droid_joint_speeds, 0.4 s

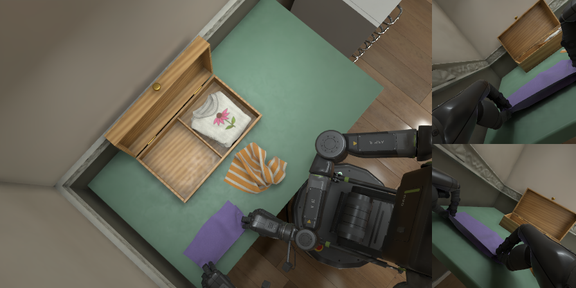R joints 70 -11 -93 84 -2 -94 103, 502 189 808, 48 11 -87, 88 -13 46, 0, tips 15 40 124, 25 47 125, 6 48 124, -10 43 56, -22 42 51. L joints 57 75 -72 96 83 -1 -6, 575 361 808, 50 -21 -84, -78 31 -54, 0, tips 15 -36 124, 24 -47 125, 6 -47 124, -10 -43 56, -22 -41 51. Torso joints 211. Base. Camera 628 150 2115, 5 -15 -99, -94 -33 0

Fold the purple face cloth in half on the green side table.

[-0.12, 0.05, 0.07, 0.18, -0.10, 0.04, -0.11, 1.00, 0.000, 0.000, 0.000, 0.000, 0.000, 0.000, 0.000, 0.000, 0.000, 0.000, 0.000, 0.000, 0.000, 0.000, 0.000, 0.16, 0.12, -0.26, 0.09, -0.17, 0.11, 0.22, 1.00, 0.000, 0.000, 0.000, 0.000, 0.000, 0.000, 0.000, 0.000, 0.000, 0.000, 0.000, 0.000, 0.000, 0.000, 0.000, 0.000, 0.000, 0.000, 0.000]
